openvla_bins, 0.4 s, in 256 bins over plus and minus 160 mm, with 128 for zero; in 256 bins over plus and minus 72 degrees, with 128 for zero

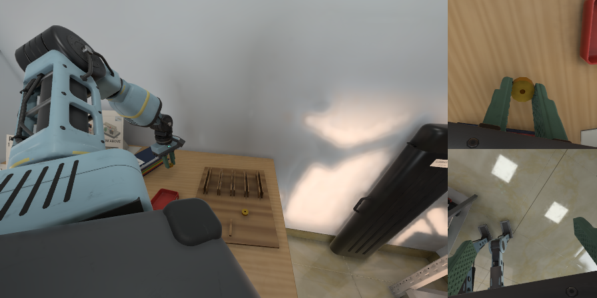R 506 298 -43, 0 84 54, 56 45 -70, 110. L -253 70 704, -1 85 53, -56 44 -71, 23. Base. Head 56 33. Camera 536, 0 -84 -54

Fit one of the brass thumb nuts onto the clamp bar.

128 128 128 128 128 128 255 102 113 146 129 103 112 0 128 128 128 128 128
